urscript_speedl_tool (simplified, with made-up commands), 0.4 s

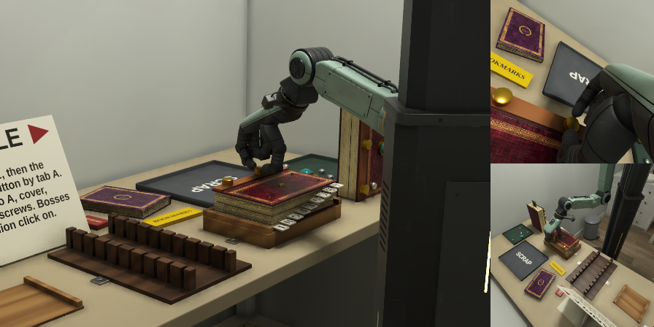R 37 443 1603, 1 100 1, -63 0 78, 11, tips 22 35 128, 23 78 131, 8 53 90, -13 49 80. Base. Camera 535, 0 26 97, 100 -1 0

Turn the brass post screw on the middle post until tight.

speedl(in_tool([0.004, 0.004, 0.000, -0.01, 0.01, -1.10]), a=5)
rq_move(229)
set_thumb([0.000, 0.000, 0.000])
set_index([0.000, 0.000, 0.000])
set_middle([0.000, 0.000, 0.000])
set_ring([0.000, 0.000, 0.000])
set_base([0.000, 0.000, 0.000])
